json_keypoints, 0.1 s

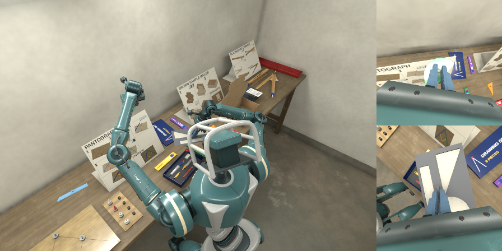R 416 -139 208, 16 40 -90, 93 -36 1, 6. L 631 112 405, 60 -7 -80, -13 -99 0, 9. Base. Camera -339 405 1112, 62 -42 -67, -56 -83 0
{"right": {"points": [397.2, -186.9, 316.1, 404.2, -134.4, 207.6, 428.6, -143.8, 207.8]}, "left": {"points": [558.7, 120.7, 500.8, 628.9, 97.2, 405.3, 632.6, 126.3, 405.4]}, "base": [0.0, 0.0, 0.000]}

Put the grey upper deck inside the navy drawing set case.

{"right": {"points": [391.5, -177.4, 292.1, 392.8, -125.0, 183.6, 412.4, -129.0, 183.8]}, "left": {"points": [558.7, 120.8, 500.8, 629.1, 98.4, 405.3, 632.5, 125.3, 405.3]}, "base": [0.0, -0.2, 0.000]}
